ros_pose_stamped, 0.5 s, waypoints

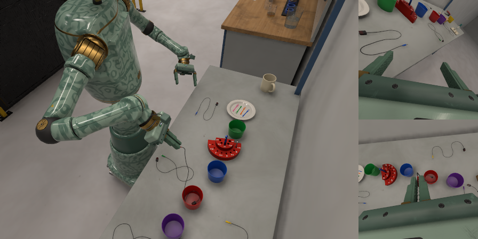R 391 -510 347, 65 -11 -75, -17 -98 0, 6. L 393 101 118, 16 -90 -40, -89 -30 34, 110. Base. Camera 450 -994 1033, -6 66 -75, 100 7 -2
right_pose: {position: {x: 0.3905, y: -0.5101, z: 0.3471}, orientation: {x: 0.933, y: -0.081, z: 0.350, w: 0.031}}
right_gripper: {position: 0.0056}
left_pose: {position: {x: 0.3928, y: 0.1014, z: 0.1182}, orientation: {x: 0.729, y: -0.408, z: 0.345, w: 0.427}}
left_gripper: {position: 0.1100}
base: {forward: 0.0000, left: 0.0000, turn_left: 0.000}

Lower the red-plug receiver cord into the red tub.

right_gripper: {position: 0.0003}
left_pose: {position: {x: 0.3927, y: 0.1015, z: 0.1183}, orientation: {x: 0.729, y: -0.408, z: 0.346, w: 0.427}}
base: {forward: 0.0004, left: 0.0001, turn_left: 0.000}
